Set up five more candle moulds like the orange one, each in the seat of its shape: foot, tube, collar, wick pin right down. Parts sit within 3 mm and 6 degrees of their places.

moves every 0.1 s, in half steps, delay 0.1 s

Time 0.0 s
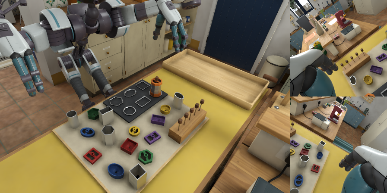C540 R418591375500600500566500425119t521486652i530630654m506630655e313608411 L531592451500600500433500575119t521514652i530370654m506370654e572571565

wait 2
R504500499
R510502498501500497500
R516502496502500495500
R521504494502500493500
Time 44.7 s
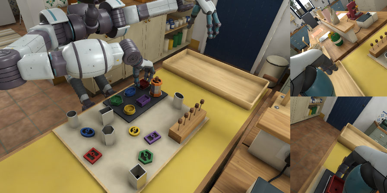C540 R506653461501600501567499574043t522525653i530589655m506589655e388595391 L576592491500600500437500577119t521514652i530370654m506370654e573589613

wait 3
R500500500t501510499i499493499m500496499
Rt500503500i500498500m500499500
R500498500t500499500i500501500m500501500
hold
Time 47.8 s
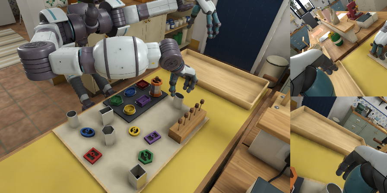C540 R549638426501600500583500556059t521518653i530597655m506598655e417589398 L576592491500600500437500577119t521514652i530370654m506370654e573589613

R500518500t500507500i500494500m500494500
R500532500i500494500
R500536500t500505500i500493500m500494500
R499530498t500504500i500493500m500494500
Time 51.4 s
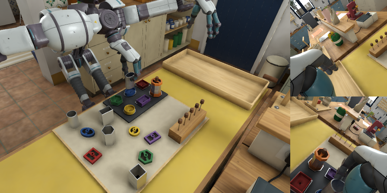C540 R492633444501600499576499435027t521532653i530579655m506579654e375578395 L576592491500600500437500577119t521514652i530370654m506370654e573589613

R501512502
hold
hold
hold
R499506498504502499500
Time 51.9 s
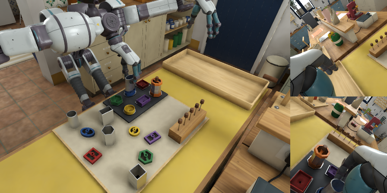C540 R492634444500600499574499433027t521532653i530579655m506579654e377578395 L576591491500600500437500577119t521514652i530370654m506370654e573589613

R499514498505504496500
R499516498
R499516498
R500516500
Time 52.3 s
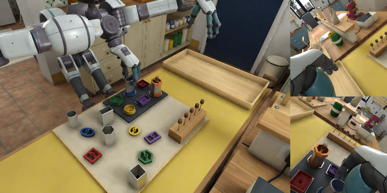C540 R491638444502600501573499432027t521532653i530579655m506579654e376581394 L576592491500600500437500577119t521514652i530370654m506370654e573589613

R500520500
R500524500
R499528498
hold
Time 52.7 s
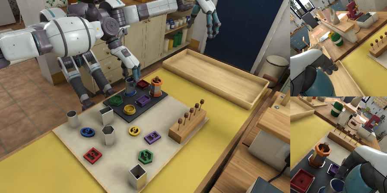C540 R492640444502600500573499432027t521532653i530579655m506579654e376583394 L576591491500600500437500577119t521514652i530370654m506370654e573589613

R499516498
hold
hold
R500510500t503529491i499480493m500491497
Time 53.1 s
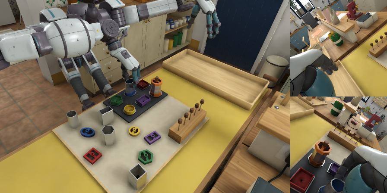C540 R492640444502600500573499432027t521532653i530579655m506579654e376583394 L576591491500600500437500577119t521514652i530370654m506370654e573589613

R500504500t501510498i500493498m500497499e498492501
R500502500t500499500i500501500m501500500
R500500500m500501500
R500498500
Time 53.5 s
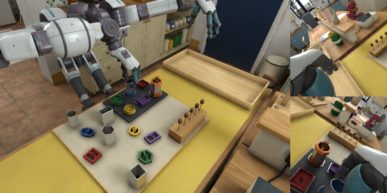C540 R492640444502600501573499432031t521529653i530581655m506580654e376582394 L576592491500600500437500577119t521514652i530370654m506370654e573589613

R500492500t500500499i500501500m500501500
R500472500t500498500i500502500m500503500
R499454496t500495500i500508500m500507500
R484456470500502500500t500492500i500511499m500510500
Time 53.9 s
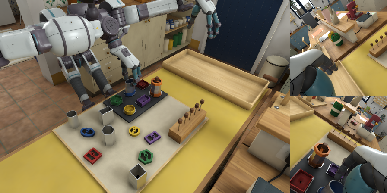C540 R491634443502600500573499432040t521526653i530586655m506586654e375580394 L576592491500600500437500577119t521514652i530370654m506370654e573589613

R468472440500504500500t500496500i500508500e431504505
R458490420500504500500t500499500e414516506
R458496414500504500500e417524507
R457500412499506503500t500501500e426528508
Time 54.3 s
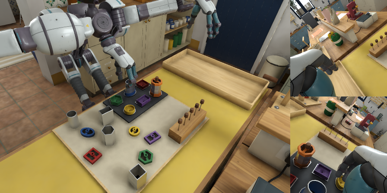C540 R483631426501600501571499430048t521523653i530592655m506592654e359582396 L575591491500600500437500577119t521514652i530370654m506370654e573589613

R458500414499506503500t500501500e429526511
R458500415498506501500e432522514
R458500414498506501500
R458508414498506501500
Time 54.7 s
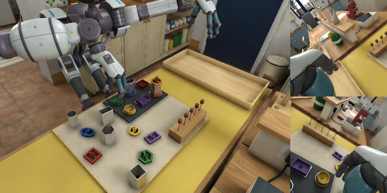C540 R475631410500600500568500427047t521524653i530592655m506592654e345588398 L576591491500600500437500577119t521514652i530370654m506370654e573589613

R460516419499506503500
R471530443498506501500
R485536467498504501500e481514505
R496528489
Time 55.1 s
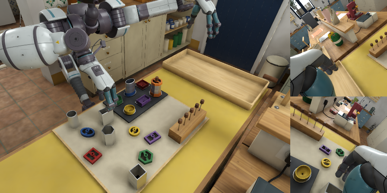C540 R469637397499600499566500425047t521524653i530592655m506592654e337593400 L576592491500600500437500577119t521514652i530370654m506370654e573589613

hold
hold
R500500500
R500502500t500502500i500497500m500499500
R500518500t500505500i500494500m500495500
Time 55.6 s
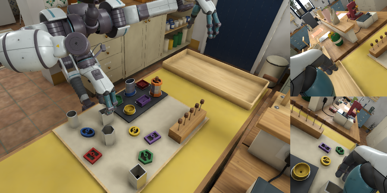C540 R469638397499600499566500424047t521524653i530591655m506592654e337593400 L576591491500600500437500577119t521514652i530370654m506370654e573589613

R500532500i500494500
R500536500t500504500i500494500m500495500
R500528500t500504500i500494500m500495500
R500516500t500504500i500494500m500495500
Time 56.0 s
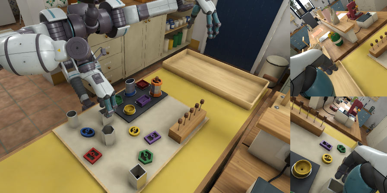C540 R469644397499600499566500425034t521530653i530583655m506585654e336596400 L576592491500600500437500577119t521514652i530370654m506370654e573589613

R500506500t500504500i500494500m500495500
Rt500504500i500496500m500495500
Rt500499500i500499499m500495500
Rt500507498i500493498m500499499
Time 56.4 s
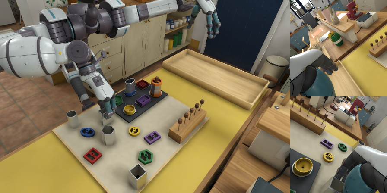C540 R469645397499600499566500424028t521532654i530580655m506580655e336596400 L576591491500600500437500577119t521514652i530370654m506370654e573589613

R501496502t502522494i499485495m500495497
R504476505t504535488i499478492m501492496
R513454510t504537487i499475491m501489496e516474498
R534444525500496500500
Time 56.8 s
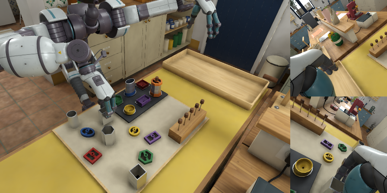C540 R470640398500600499566500424025t521534653i529579655m506580654e338594399 L576592491500600501437500577119t521514652i530370654m506370654e573589613

R555446541500494500500
R571462554500494500500t505536487
R577482560500494500500e590466482
R581494563500492500500e597468485
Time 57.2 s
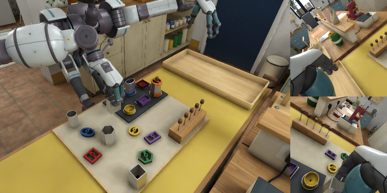C540 R481633407500600499568500427025t521534653i529578655m506580654e353587396 L576591491500600501437500577119t521514652i530370654m506370654e573589613

R580498561500492500500e596474488
R578500562500494500500e598478492
R577500560500494500500e597478496
R571500554500494500500e585482499
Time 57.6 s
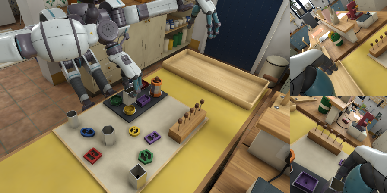C540 R500632421499600499572500431025t521534653i529578655m506580654e374582394 L576592491500600501437499577119t521514652i530370654m506370654e573589613

R559502546e568490499
R535508529501496497500e541498501
R516512513
R503510503
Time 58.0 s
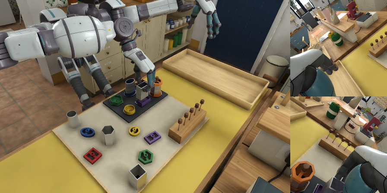C540 R508634428499600499574500433025t521534653i529578655m506580654e384580394 L576592491500600500437500577119t521514652i530370654m506370654e573589613

R500504500500500500500
hold
hold
R499506498501504497500
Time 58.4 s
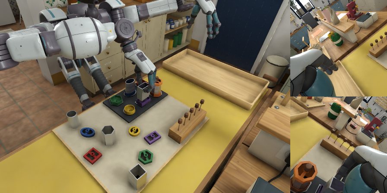C540 R508634428499600499574500433025t521534653i529578655m506580654e384581394 L576592491500600500437500577119t521514652i530370654m506370654e573589613

R499514498501508497500
R499518498
R502514499
R502516499
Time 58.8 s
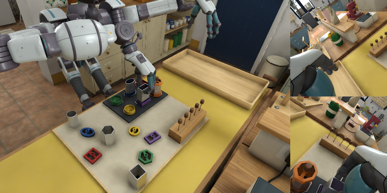C540 R508637428500600500572500430025t521534653i529578655m506580654e385582394 L576592491500600500437500577119t521514652i530370654m506370654e573589613

R500518500
R498522501
R499524498
R499520498
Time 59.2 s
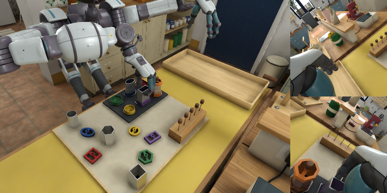C540 R509640428501600499572499431025t521534653i529578655m506580654e385584393 L575591491500600500437500577119t521514652i530370654m506370654e573589613

hold
hold
R500510500t504527492i500481494m500491497
R500504500t501509498i500493498m500497499
R500502500t500499500i500501500m500501500
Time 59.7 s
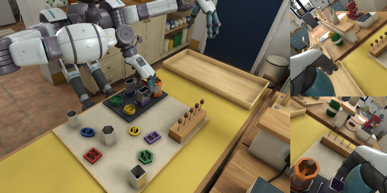C540 R508640428501600500572499431025t521534653i529579655m506580654e385584393 L576592491500600500437500577119t521514652i530370654m506370654e573589613

R500500500e498494501
R500498500i500501500m500501500e498494501
R500492500t500500499m500501500e498494501
R500472500t500498500i500502500m500503500e497484503
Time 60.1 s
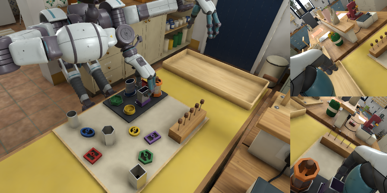C540 R508640428501600500572499431030t521531653i529581655m506582654e385583394 L576592491500600500437500577119t521514652i530370654m506370654e573589613

R499454492t500494500i500508499m500507500e491476506
R498456458t501491500i500512499m500509500
R496472420t501490500i500512499m500511500
R494490393500502500500t501492500i500509500m500509500
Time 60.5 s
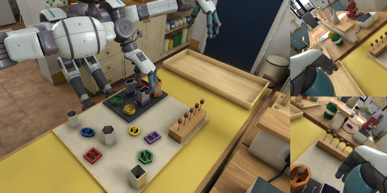C540 R508631420500600499572499431048t521523653i529592654m506592654e381581394 L576591491500600500437500577119t521514652i530370654m506370654e573589613

R495498384t500496500m500505500e460518496
R495502384500502500500e467514498
R496498386e473516498
R497498387499502498500e482514498
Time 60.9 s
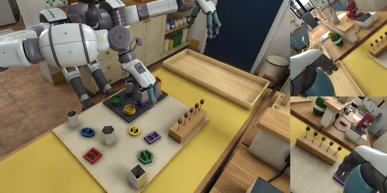C540 R507631396500600500571500430057t521519653i529597654m506597654e374585393 L576591491500600500437500577119t521514652i530370654m506370654e573589613

R496500386e482514498
R496502386497502499500e488512498
R494500386498502501500e495512498
R495500388e501512497
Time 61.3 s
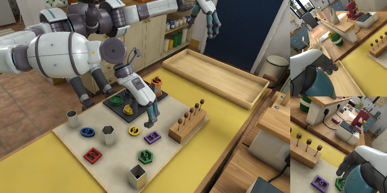C540 R506631372500600500570500429057t521519653i529597654m506597654e372587393 L576591491500600500437500577119t521514652i530370654m506370654e573588613

R497500387497502499500e507514497
R498500385497504499500e512510497
R496502386e518510497
R497502387e525506499
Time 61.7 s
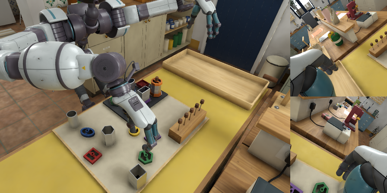C540 R506631348500600500569500428057t521519653i529597654m506597654e375589392 L576591491500600500437500577119t521514652i530370654m506370654e573588613

R495514394498502501500e527512498 Le501506497
R497530422
R501532452497502499500
R497532482
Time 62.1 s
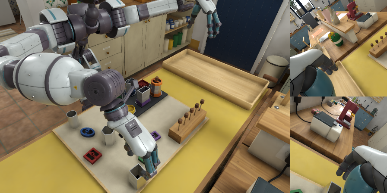C540 R505636331499600500568501427057t521519653i529597654m506597654e380593392 L576592491500600501437499577119t521514652i530370654m506370654e573589613

R500510496
hold
hold
hold
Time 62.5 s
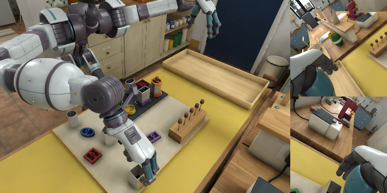C540 R505638330499600499568500427057t521519653i529597654m506597654e380594391 L576592491500600500437500577119t521514652i530370654m506370654e573589613

hold
R500518500t500504500i500497500m500497500
R503534501t500506500i500496500m500495500
R502540499i500495500
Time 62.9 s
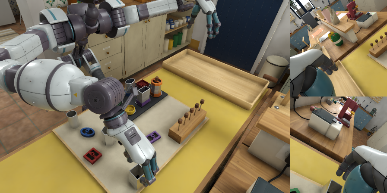C540 R505641330499600499568500427052t521522653i529594654m506594654e380595391 L576591491500600500437500577119t521514652i530370654m506370654e573589613

R500530500i501496500m500495500
R498518501t500503500i501496500m500495500
Ri500496500m500495500
Rt500503500i500496500m500495500
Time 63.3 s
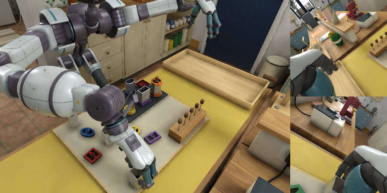C540 R505645330499600499568500427041t521526653i530589654m506587654e379597391 L576591491500600500437500577119t521514652i530370654m506370654e573589613

Rt500503500i500496500m500495500
Rt500503500i500496500m500495500
Rt500498500i500496500m500501500
Rt500506499m500498499
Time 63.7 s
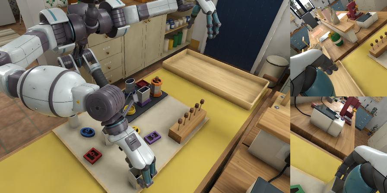C540 R505645330499600499568500427039t521526653i530585655m506585655e379597391 L576592491500600500437500577119t521514652i530370654m506370654e573589613

R500496500t501521496i500490498m500494498e503488501
R501474502500496500500t503534490i499482494m500489496 Le500500500
R501446508500490500500t504536489i499478493m500487496
R499428526500480500500t504536488i499476492m501485495e493476503 Le501506497
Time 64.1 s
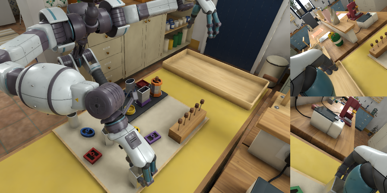C540 R505639331499600499572500430035t521530653i529585654m505584654e379595391 L576592491500600501437500577119t521514652i530370654m506370654e573589613

R502410544500470500500e483468507
R498416567500466500500e483472505
R501432584500466500500
R501454596500466500500
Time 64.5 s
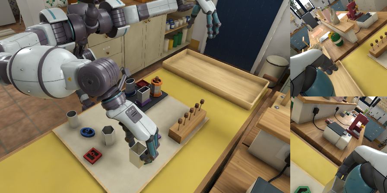C540 R505624344500600498584499446034t522530653i529585654m506584654e375590392 L576592491500600501437499577119t521514652i530370654m506370654e573589613

R503466602503464501500
R501480607503464501500e479498502
R503488611503466501500e479500502
R501494611502466499500e486498501
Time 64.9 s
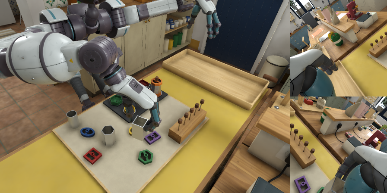C540 R506618368500600498596499472034t522530653i529585654m506584654e370589393 L576591491500600500437500577119t521514652i530370654m506370654e573588613

R500500610503464501500
R502506609503464501500
R504500610503466501500
R501502611503466501500e500500500
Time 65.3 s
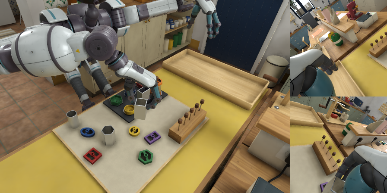C540 R506618391500600498600500497034t522530653i529585654m506584654e369590393 L576592491500600501437500577119t521514652i530370654m506370654e573589613

R501500611503464501500
R501500611503464501500
R503502611503466501500
R503504611503466501500e523504498
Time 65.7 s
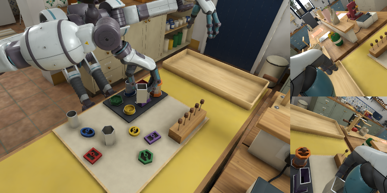C540 R506618411500600498598500519034t522530653i529585654m506584654e371590392 L576591491500600500437500577119t521514652i530370654m506370654e573589613

R503502611503464501500e525496499
R503502611503464501500
R503502613502466499500
R503506611503466501500t502535488m500486495
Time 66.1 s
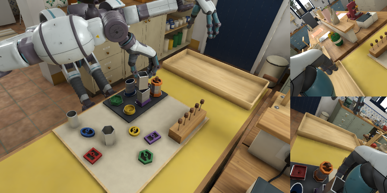C540 R506618437501600498589500545034t522530653i529585654m506584654e377590392 L576592491500600501437500577119t521514652i530370654m506370654e573589613

R502512609503466501500e547504499
R502528603503466501500e547510499
R502544594502466499500e547520499
R501562568503468501500e542536497
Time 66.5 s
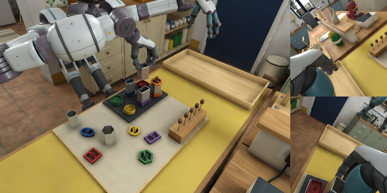C540 R506624455501600499577500563034t521530653i529585654m505584654e386592392 L576592491500600501437499577119t521514652i530370654m506370654e573589613

R502562542502474499500e529536497
R501552519502484499500
R500528506500490500500
R498514501
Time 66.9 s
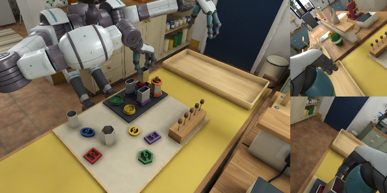C540 R506634461501600499567500574034t521530653i529585654m505584654e390598391 L576592491500600501437500577119t521514652i530370654m506370654e573589613

R500504500
hold
hold
R500508500502496499500
R499514503502492499500
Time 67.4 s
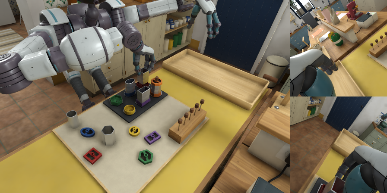C540 R506635461501600499567500574034t521530653i529585654m505584654e391599391 L576592491500600500437500577119t521514652i530370654m506370654e573589613

R499516503
R501512502
R500516500
R500520500
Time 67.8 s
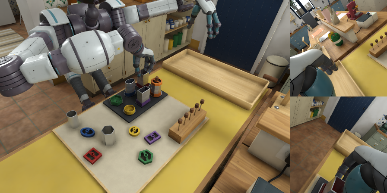C540 R506638461501600500565499576034t521530653i529585654m505584654e391602391 L576592491500600500437500577119t521514652i530370654m506370654e573589613

R500524500
R500524500
R500518500e496502500
hold
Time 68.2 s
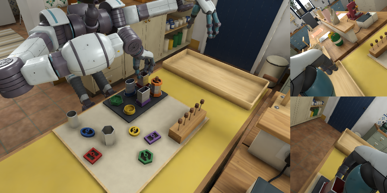C540 R506640461501600500565499576034t521530652i529585654m505584654e391603391 L575591491500600500437500577119t521514652i530370654m506370654e573589613

hold
hold
R499510498t502527493i501482495m501489497
R499506498t500509498i500494499m500496499
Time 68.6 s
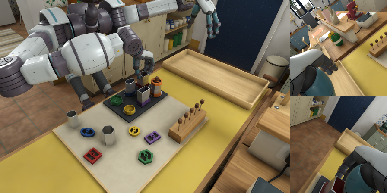C540 R506640461501600500565499576035t521529653i529585654m505584654e391602391 L576592491500600500437500577119t521514652i530370654m506370654e573589613

R500502500t500499500i499500500m499500500
R500500500i499501500m500501500
R499498498
R499492498t500500499i500501500m501501500
R500474500t500498500i500502500m500503500
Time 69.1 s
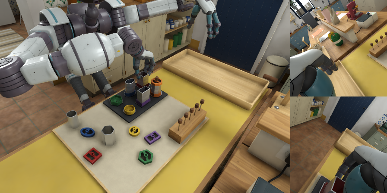C540 R506640461501600500565499576039t521527653i528587655m505586655e391602391 L576592491500600500437500577119t521514652i530370654m506370654e573589613

R499454496t500494500i501507500m500508500
R487448466t501491501i501510500m500510500e478480500
R475458430500502500500t501492501i501510500m500510500e454486499
R466478402500504500500i501505500e437502497
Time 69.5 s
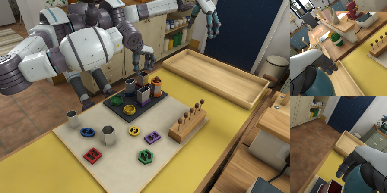C540 R504630455501600500565499576057t521519653i529597655m505596655e386599391 L576592491500600500437500577119t521514652i530370654m506370654e573589613

R462492392500506500500e433510498
R462500392501506502500e435514500
R462500392501506502500e441510502
R463502394498504501500
